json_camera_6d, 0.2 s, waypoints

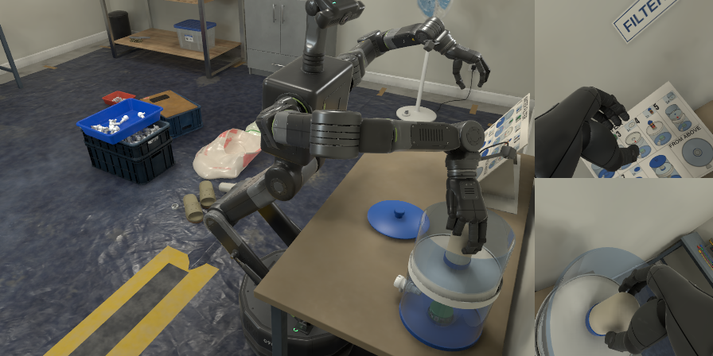R 438 133 958, 2 82 56, -2 57 -82, 59, tips 15 9 124, 24 83 125, 6 83 125, -9 40 61, -22 40 55. L 673 -311 1422, 31 87 37, -79 2 62, 38, tips 15 -21 124, 21 -73 125, 4 -74 125, -12 -73 122, -28 -76 109. Base. Camera 940, -3 -83 -56
{"right": {"position": [0.438, 0.133, 0.958], "rotation": [1.000, -0.007, -0.030, -0.021, 0.565, -0.825], "gripper": 0.059, "thumb": [0.015, 0.009, 0.124], "index": [0.024, 0.083, 0.125], "middle": [0.006, 0.083, 0.125], "ring": [-0.009, 0.040, 0.061], "little": [-0.022, 0.040, 0.055]}, "left": {"position": [0.673, -0.311, 1.422], "rotation": [-0.529, 0.485, -0.697, -0.788, 0.024, 0.615], "gripper": 0.038, "thumb": [0.015, -0.021, 0.124], "index": [0.021, -0.073, 0.125], "middle": [0.004, -0.074, 0.125], "ring": [-0.012, -0.073, 0.122], "little": [-0.028, -0.076, 0.109]}, "base": [0.000, 0.000, 0.000]}

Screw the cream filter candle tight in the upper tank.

{"right": {"position": [0.438, 0.131, 0.959], "rotation": [0.896, -0.264, 0.356, 0.443, 0.503, -0.742], "gripper": 0.057, "thumb": [0.015, 0.011, 0.124], "index": [0.024, 0.082, 0.125], "middle": [0.006, 0.083, 0.125], "ring": [-0.010, 0.040, 0.063], "little": [-0.022, 0.040, 0.056]}, "left": {"position": [0.673, -0.310, 1.422], "rotation": [-0.528, 0.485, -0.697, -0.788, 0.024, 0.615], "gripper": 0.037, "thumb": [0.015, -0.021, 0.124], "index": [0.021, -0.073, 0.125], "middle": [0.004, -0.074, 0.125], "ring": [-0.012, -0.073, 0.121], "little": [-0.028, -0.076, 0.109]}, "base": [0.000, 0.000, 0.000]}
